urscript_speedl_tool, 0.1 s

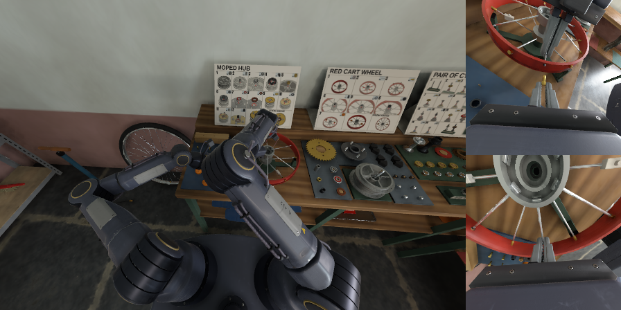R 60 597 429, -26 96 -12, 42 0 -91, 2. L -19 615 394, 77 63 11, 36 -27 -89, 8. Base. Head 5 52. Camera 679, 0 79 62, 100 0 0

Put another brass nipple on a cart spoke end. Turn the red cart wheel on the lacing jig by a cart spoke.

speedl(in_tool([0.000, 0.000, 0.000, 0.00, 0.00, 0.00]), a=5) # right
rq_move(255) # right
speedl(in_tool([0.023, 0.004, 0.022, 0.00, 0.00, 0.00]), a=5) # left
rq_move(255) # left
set_base([0.000, 0.000, 0.00])
set_head([0.00, 0.00])
